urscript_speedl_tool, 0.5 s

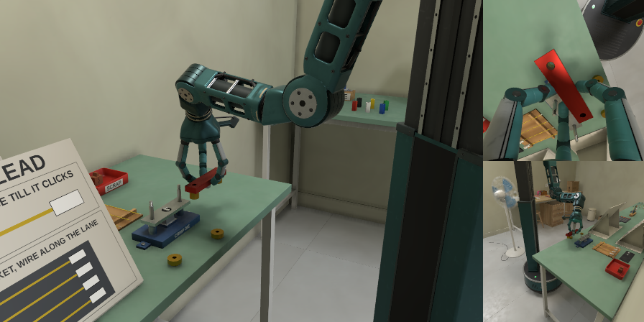R -89 403 1012, 3 100 -2, 4 -2 -100, 34, tips 0 -22 151, 26 15 153, -20 11 151. Base. Camera 514, 0 34 94, 100 -1 0

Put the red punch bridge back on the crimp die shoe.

speedl(in_tool([-0.152, 0.087, -0.083, 0.00, 0.00, 0.00]), a=5)
rq_move(223)
set_thumb([0.002, 0.001, 0.000])
set_index([0.002, 0.000, -0.001])
set_middle([0.000, 0.003, -0.001])
set_base([0.000, 0.000, 0.000])
